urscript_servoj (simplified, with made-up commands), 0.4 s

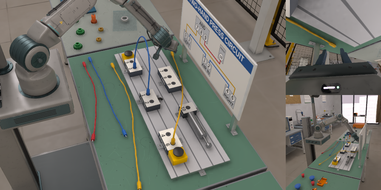R joints -28 63 -29 88 104 39 67, 722 179 855, 45 42 -79, -67 74 0, 45. Torso joints 589. Camera 132 -1070 1928, 23 66 -72, 94 -33 0
servoj([-0.4875, 1.0991, -0.5034, 1.5416, 1.8149, 0.6721, 1.1706])
rq_move(152)
set_torso([0.589])

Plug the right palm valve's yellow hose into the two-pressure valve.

servoj([-0.4858, 1.1135, -0.4967, 1.5282, 1.8321, 0.6603, 1.1671])
